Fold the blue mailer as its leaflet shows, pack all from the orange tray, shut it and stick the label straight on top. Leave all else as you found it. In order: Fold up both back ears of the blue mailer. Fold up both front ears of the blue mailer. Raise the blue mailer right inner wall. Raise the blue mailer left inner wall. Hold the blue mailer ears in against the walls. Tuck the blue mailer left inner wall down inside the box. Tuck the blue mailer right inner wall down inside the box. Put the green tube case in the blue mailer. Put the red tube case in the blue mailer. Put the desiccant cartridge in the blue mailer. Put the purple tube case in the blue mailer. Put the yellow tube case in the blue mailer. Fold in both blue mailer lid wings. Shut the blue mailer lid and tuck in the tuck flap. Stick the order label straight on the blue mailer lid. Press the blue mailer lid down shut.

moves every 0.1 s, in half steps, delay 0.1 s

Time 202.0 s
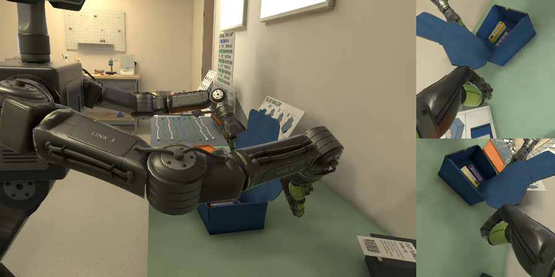C515 R552590429525597507475500597000t514544623i518551626m505547624r490543556l478542551e485548368 L524593535525597507475500597000t515460624i524450625m506449625r490460566l478461560e435555563

R458496504 L466494475t502482492i497509496m499509495r500500497l501499498
R458494504 L464494477t504472486i496513493m499513492l501500497
R458494505 L466494475t504472486i496514494m499512493r500500497l501500497
R458494512 L470492468r500500497l500500498
R459494520 L473492461i498516493r500500497l500500498
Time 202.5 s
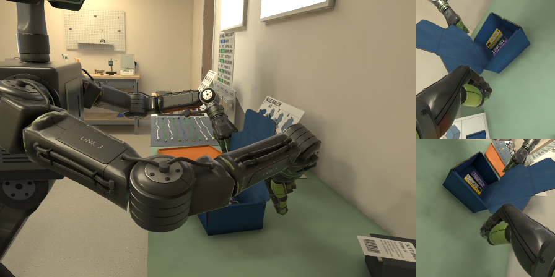C515 R542589430525596507475499597000t514543623i518551626m505545623r490543556l478542551e480551359 L515592530525597506474500597000t515456623i517448626m505457622r490460561l479461556e428556567

R463494527 L480494457r500500497l500500498
R470498531 L491498459i501518492r500499497l501499498
R481498535 L501500459l501499498
R492500539 L511500460r500499498l500499498e526498486
R500498535 L518498469i496515493r499499498
